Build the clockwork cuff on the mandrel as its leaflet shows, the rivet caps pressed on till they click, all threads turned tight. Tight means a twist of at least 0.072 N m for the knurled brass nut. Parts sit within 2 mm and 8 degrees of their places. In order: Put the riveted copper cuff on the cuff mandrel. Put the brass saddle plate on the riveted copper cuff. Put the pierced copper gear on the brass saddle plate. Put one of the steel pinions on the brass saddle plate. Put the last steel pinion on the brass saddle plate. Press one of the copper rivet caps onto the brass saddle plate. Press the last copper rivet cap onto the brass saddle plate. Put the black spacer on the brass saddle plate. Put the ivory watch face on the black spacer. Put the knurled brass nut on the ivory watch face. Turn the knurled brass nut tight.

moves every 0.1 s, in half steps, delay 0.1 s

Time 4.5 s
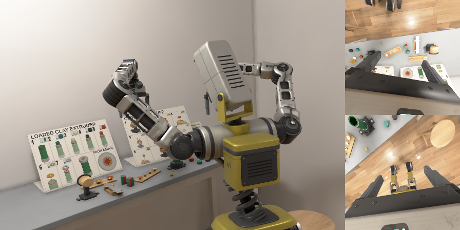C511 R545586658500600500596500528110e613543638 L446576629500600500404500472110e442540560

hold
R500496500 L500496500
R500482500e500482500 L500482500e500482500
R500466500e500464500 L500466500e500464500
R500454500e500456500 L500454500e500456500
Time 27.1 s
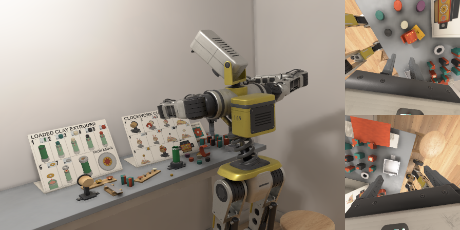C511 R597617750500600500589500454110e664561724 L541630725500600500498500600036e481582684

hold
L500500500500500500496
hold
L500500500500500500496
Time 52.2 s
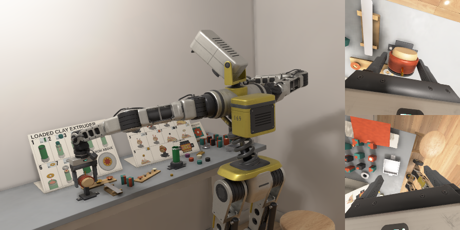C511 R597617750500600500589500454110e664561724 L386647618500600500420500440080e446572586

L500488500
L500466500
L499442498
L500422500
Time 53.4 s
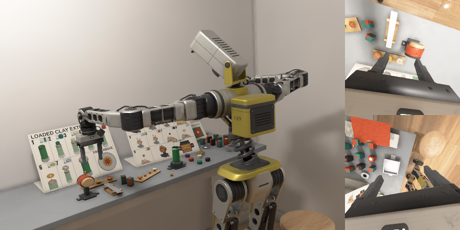C511 R597617750500600500589500454110e664561724 L396624628500600500422500437065e449569580

L581500570500492500500
L580500573502492499500
L581500575502494499500
L582500572500494497500
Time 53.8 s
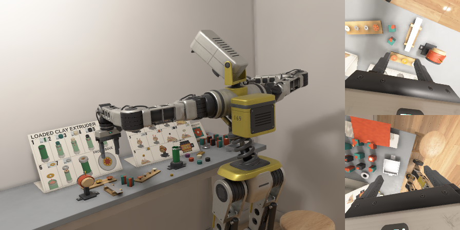C511 R597617750500600500589500454110e664561724 L412624641500600500425500433065e450569580

L582500572500494497500
L580500573500494500500
L582500572500494500500
Re499500498 L581500570500492497500e477494555
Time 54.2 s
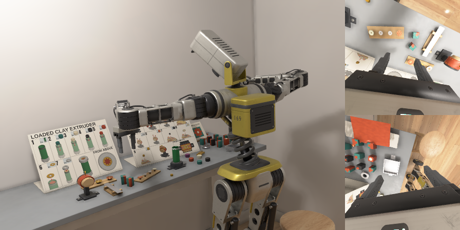C511 R597617750500600500589500454110e664561724 L430624657500600500428500430065e446570587

L581500570500492497500
L580498573500494500500
L582502572500494500500
L580500573502494499500
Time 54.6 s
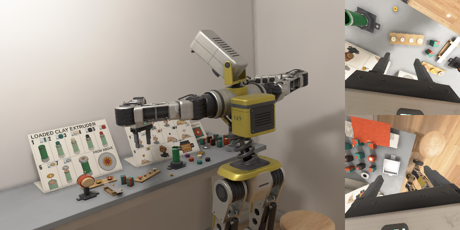C511 R597617750500600500589500454110e664561724 L450624675500600499433500426065e441569601

L579500572502494499500e494492592
L581498570500492500500
L582498572500492500500
L582500572502494499500
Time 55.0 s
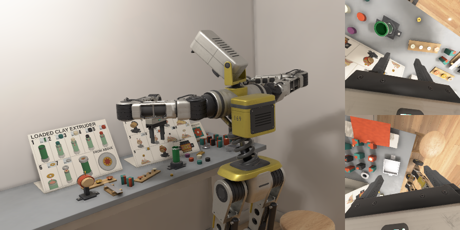C511 R597617750500600500589500454110e664561724 L468624690500600499437499422065e439568622

L579500572502494499500
L579500572502494499500
L582500572500494500500e538496600
L582500572500492500500e544494594
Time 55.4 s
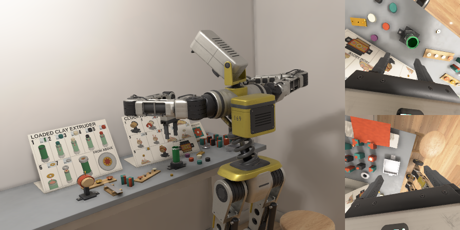C511 R597617750500600500589500454110e664561724 L486624706500600500441500420065e444568644

L581498570502492499500e554494592
L581500570502494499500
L579504572502494499500
L579508572502494499500
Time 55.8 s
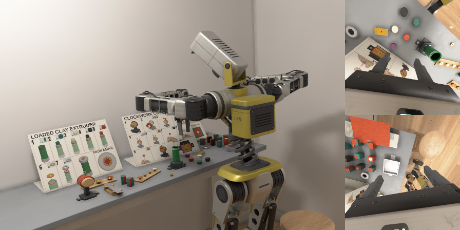C511 R597617750500600500589500454110e664562724 L504624722501600500445500416065e455567665

L576522567500494500500
L566540559501492502500
L547558543503492500500
L526574523502494499500e534536520
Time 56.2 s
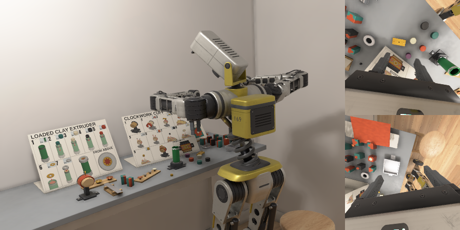C511 R597617750500600500589500454110e664561724 L520630736500600499450499413065e472571680

L510580510502496499500e518534509
L502578503
L498562501502498499500
L498540501
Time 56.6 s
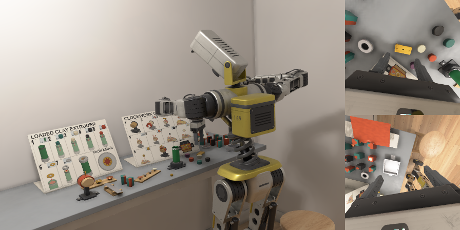C511 R597617750500600500589500454110e664561724 L523647738501600500452500412065e477579683

L497522500
hold
L500502500
hold
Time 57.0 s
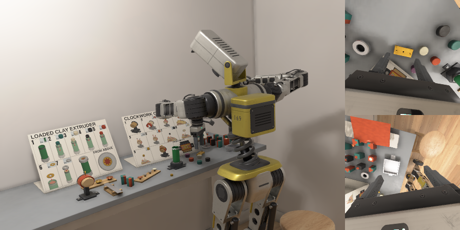C511 R597617750500600500589500454110e664561724 L522651738501600500453501412065e477582682

hold
L500512497
L504528495500500503500
L505538497
L503540498
